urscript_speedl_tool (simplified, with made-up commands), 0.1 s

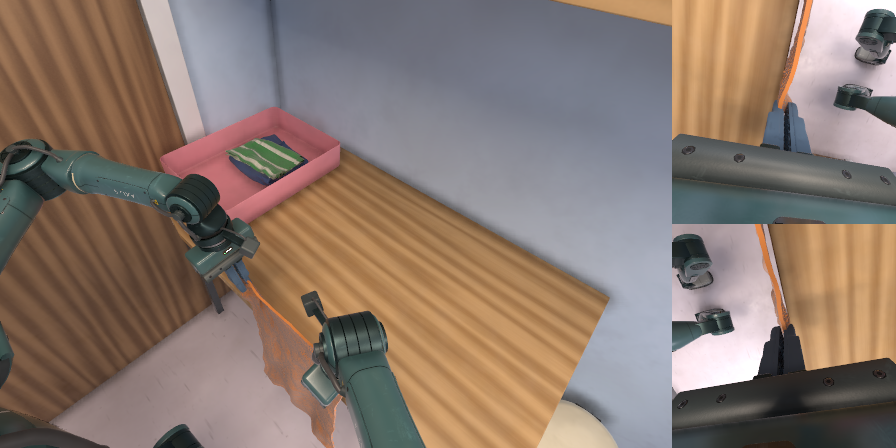R 9 579 223, -8 97 21, 69 -10 71, 3. L -168 578 393, 21 97 -7, -69 10 -71, 4. Base. Camera 1475, 1 72 69, 100 -2 0

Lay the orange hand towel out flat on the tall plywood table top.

right: speedl(in_tool([-0.022, 0.068, 0.108, 0.05, -0.01, 0.02]), a=5)
right: rq_move(255)
left: speedl(in_tool([-0.019, -0.078, 0.105, -0.04, 0.01, 0.00]), a=5)
left: rq_move(241)
set_base([0.000, 0.000, 0.00])
